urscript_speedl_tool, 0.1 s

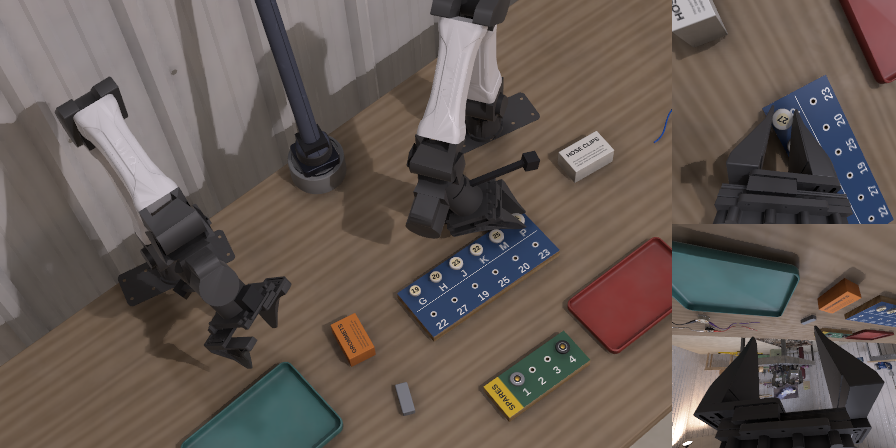R -292 1525 728, 52 78 -34, 45 9 89, 75. L 124 1609 974, 52 85 -3, -6 1 -100, 26. Camera 1649, -10 85 52, 99 11 0

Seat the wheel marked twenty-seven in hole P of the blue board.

speedl(in_tool([0.000, 0.000, 0.000, 0.00, 0.00, 0.00]), a=5) # right
rq_move(0) # right
speedl(in_tool([-0.017, -0.003, 0.022, -0.02, 0.02, -0.01]), a=5) # left
rq_move(177) # left
